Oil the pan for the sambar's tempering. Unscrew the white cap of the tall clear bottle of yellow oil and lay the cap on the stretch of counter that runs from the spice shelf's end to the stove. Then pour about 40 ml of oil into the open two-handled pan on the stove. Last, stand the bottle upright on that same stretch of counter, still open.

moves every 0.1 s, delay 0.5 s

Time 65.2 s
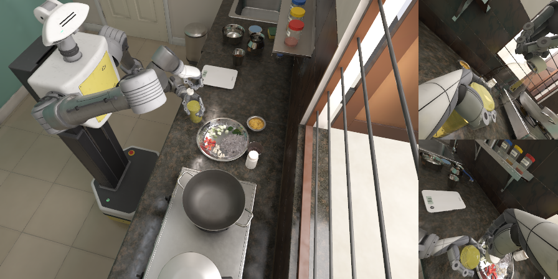C556 R485713467500600500595500531000t521558625i522564634m506552627r488543601e459628376 L486746456503511401400501497038t515473632i525404638m507433635r489417631e387758554

Rr500504507 Lt502475493
Rr501505507 Lt502475493r500502499
Rr501506508 Lt502475493r500505499
Rr502508508 Lt502475493
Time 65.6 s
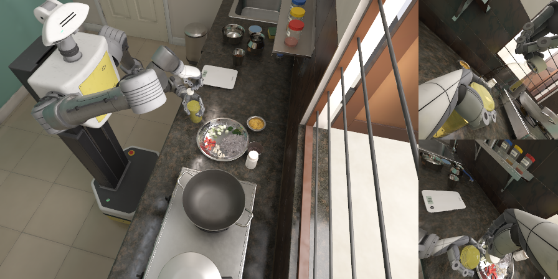C556 R485713467500600500595500531000t521558625i522564634m506552627r488545611e459628376 L486746456503511401400501497038t515473632i525404638m507433635r489421631e387758554

Rr501509509 Lt502475493r500499500
R499499499r500512509 Lt502475493r500495501
R500499501r499513510 Lt502475493
R500498502r498515510 Lt502475493r500502500
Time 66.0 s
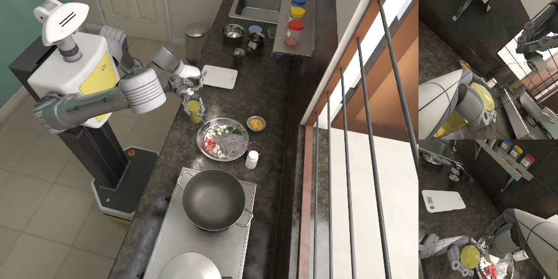C556 R485713467500600500595500531000t521559625i522564634m506552628r489545614e459628376 L485746456503511401400501498038t515472632i526404638m507432635r489417631e387758554

R500496503r496517511 Lt502476493r500505499
R501492503501500500500r496518511 Lt502476493r500505499
R500488502r497518511 Lt502476493r500498500
R500484500r499517510 Lt502476493r500496501
